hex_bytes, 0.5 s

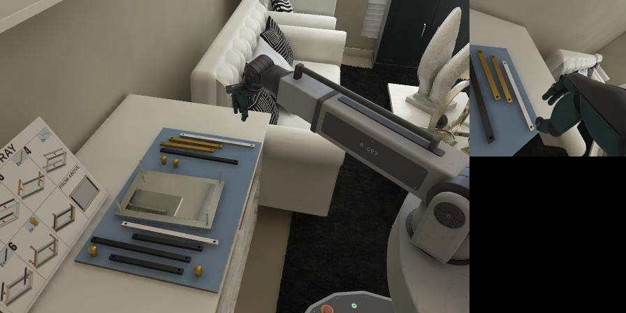R 35 683 1078, 3 100 -1, -33 2 95, 35, tips 15 20 122, 24 71 123, 6 69 123, -9 31 79, -18 32 70. Base. Camera 839, 1 63 78, 100 -2 0

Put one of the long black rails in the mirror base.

D7B821A0F83A7FDD7FC5C8018477F47F97DF7FA8007D97FA8008008008078007F3800800800
